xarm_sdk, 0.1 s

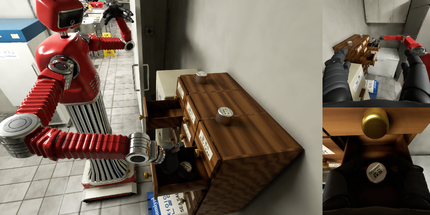R 535 -659 1291, 76 0 -65, 0 -100 0, 58, tips 18 -37 146, 18 37 147, -18 35 146, -18 -34 146. L 298 64 1653, 19 -97 -18, -98 -18 -4, 126, tips 18 74 147, 18 -74 147, -18 -74 147, -18 74 147. Camera 365 -950 1848, 14 75 -64, 99 -16 3
right.set_servo_cartesian([534.6, -659.2, 1290.9, -179.9, -49.2, -0.1])
right.set_gripper_position(394)
right.move_thumb(18.4, -37.5, 146.4)
right.move_index(18.4, 37.0, 146.5)
right.move_middle(-18.4, 34.6, 146.0)
right.move_ring(-18.4, -33.9, 145.9)
left.set_servo_cartesian([298.4, 63.7, 1652.6, -168.8, -79.3, -90.5])
left.set_gripper_position(850)
left.move_thumb(18.4, 74.0, 146.6)
left.move_index(18.4, -74.1, 146.5)
left.move_middle(-18.4, -74.1, 146.5)
left.move_ring(-18.4, 74.1, 146.5)

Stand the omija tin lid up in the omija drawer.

right.set_servo_cartesian([534.6, -659.2, 1291.1, -180.0, -49.3, -0.1])
right.set_gripper_position(397)
right.move_thumb(18.4, -37.1, 146.4)
right.move_index(18.4, 36.9, 146.5)
right.move_middle(-18.4, 36.9, 146.4)
right.move_ring(-18.4, -37.1, 146.2)
left.set_servo_cartesian([298.2, 63.7, 1652.6, -168.6, -79.3, -90.7])
